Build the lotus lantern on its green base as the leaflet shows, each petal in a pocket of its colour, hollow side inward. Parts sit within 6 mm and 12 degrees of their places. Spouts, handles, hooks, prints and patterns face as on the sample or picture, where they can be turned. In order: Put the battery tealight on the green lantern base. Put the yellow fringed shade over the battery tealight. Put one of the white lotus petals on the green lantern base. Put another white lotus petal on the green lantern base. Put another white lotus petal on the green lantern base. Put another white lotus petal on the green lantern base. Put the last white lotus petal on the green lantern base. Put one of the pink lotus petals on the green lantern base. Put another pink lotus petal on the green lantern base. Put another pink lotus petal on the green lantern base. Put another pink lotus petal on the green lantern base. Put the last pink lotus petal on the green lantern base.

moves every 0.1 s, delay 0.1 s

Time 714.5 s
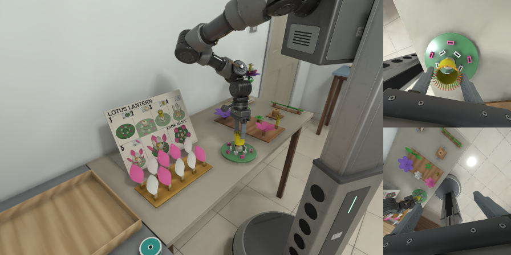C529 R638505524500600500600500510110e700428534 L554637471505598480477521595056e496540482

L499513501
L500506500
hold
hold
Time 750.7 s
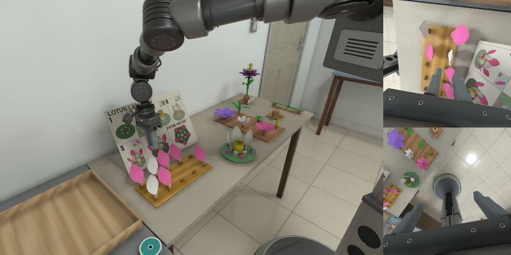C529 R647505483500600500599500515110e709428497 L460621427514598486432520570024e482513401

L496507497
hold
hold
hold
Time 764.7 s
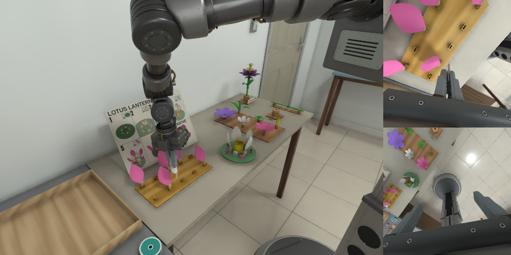C529 R647505483500600500599500515110e709428497 L487628413513599494595486471005e480510380

L548499534501470501500e501506518
L547499534502470501500e502509521
L547499534502470500500
L547498534502470499500
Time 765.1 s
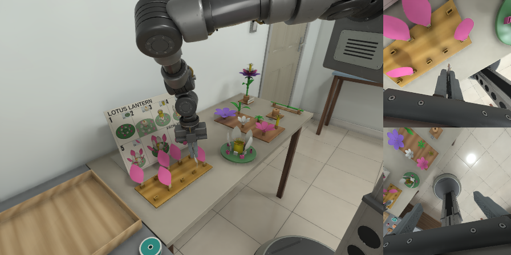C529 R647505483500600500599500515110e709428497 L506627427512599501599488511005e481514389

L547498534501471499500
L547498534501471499500
L548500534501470498500
L547501534502470498500e514519537
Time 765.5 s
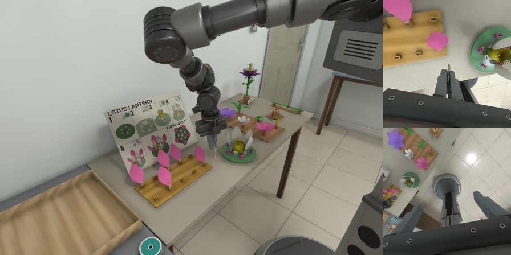C529 R647505483500600500599500515110e709428497 L525627441511599508586486549005e484521401

L543503532502472498500e516518536
L539505529501475497500e517519533
L532509524501479497500e517519526
L525512519501483498500
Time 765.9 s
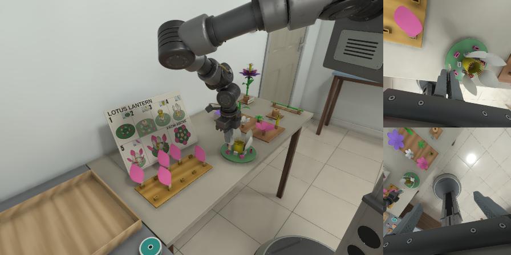C529 R647506484500600500599500515110e709428497 L542628453511598514562483577005e491528414

L517513513501488499500
L509513507
L504510503
L501505501
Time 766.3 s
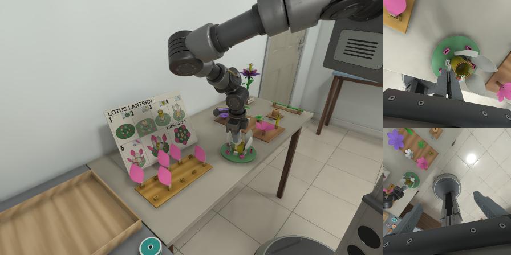C529 R647505484500600500599500515110e709428497 L548633458510598516550481584005e495533418

hold
hold
L500500500
hold
L500502499
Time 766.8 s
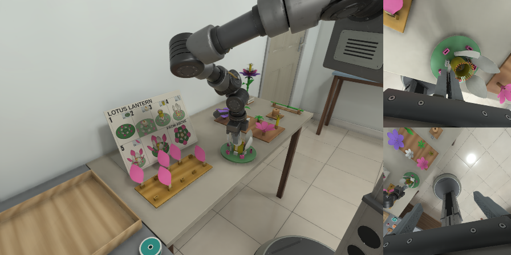C529 R647505483500600500599500515110e709428497 L548634458510598516550481584005e495534418

L500504498
L500506499
L500506499
L500505500
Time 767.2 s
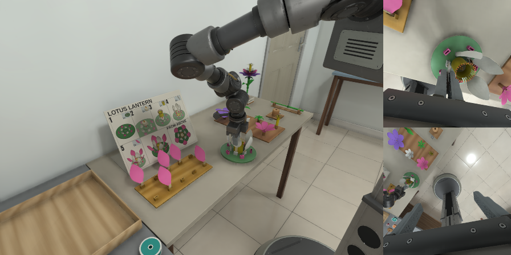C529 R647505483500600500599500515110e709428497 L548636458510598516551481584005e495535418

L500505500
L501505500
L501506500
L501505499
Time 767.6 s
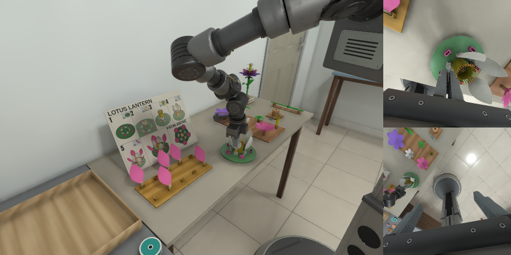C529 R647505483500600500599500515110e709428497 L548638458509598516550481584005e496536418

L500505499500500499500
hold
hold
L501500500
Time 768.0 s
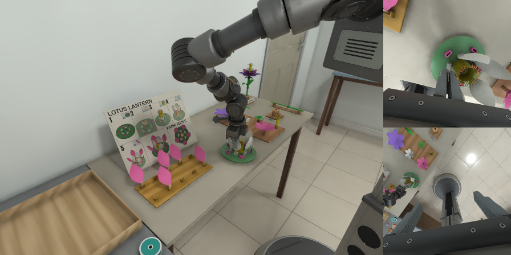C529 R647505483500600500599500515110e709428497 L548640458510598516550481584005e496537417

hold
hold
hold
L500500500500500500519
hold
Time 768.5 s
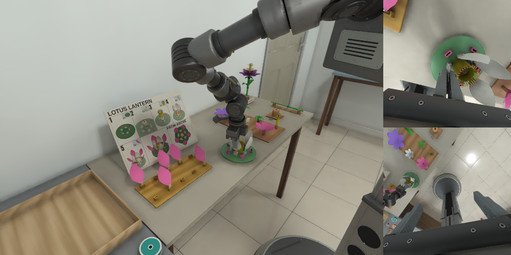C529 R647505483500600500599500515110e709428497 L548640458510598516550481584005e496537417

hold
hold
L500498500
L499491498
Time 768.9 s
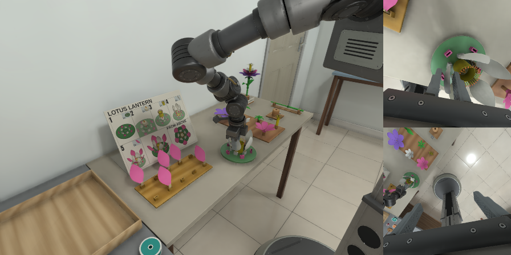C529 R647505483500600500599500515110e709428497 L548639458510598516550481584024e496537417

L498481497
L497469495
L495462494500499500500
L487461493498494499500e485472494
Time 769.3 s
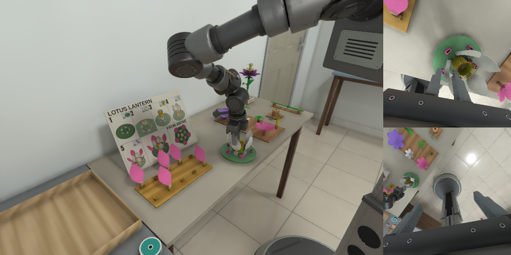C529 R647505483500600500599500515110e709428497 L547628456510598517550481585024e492531415

L479467493495486497500
L471478495491478496500
L465488496489471495500
L463495497488468496500
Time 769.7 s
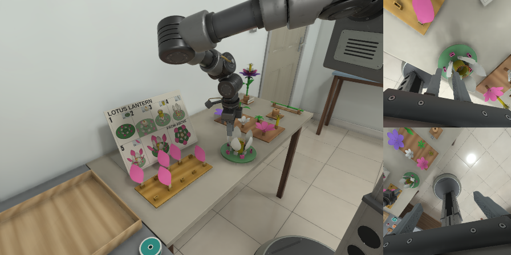C529 R647505483500600500599500515110e709428497 L536619454511599510524488596024e487521411

L462499497488467497500
L463501498488467498500
L463502498488467499500
L462503498488467500500
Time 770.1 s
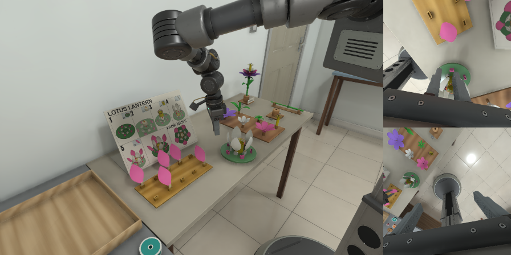C529 R647505483500600500599500515110e709428497 L521619453513599499478504597024e485519409

L463506497488468501500e500497503
L465510496488468501500
L469514497489471502500
L479516497492479502500
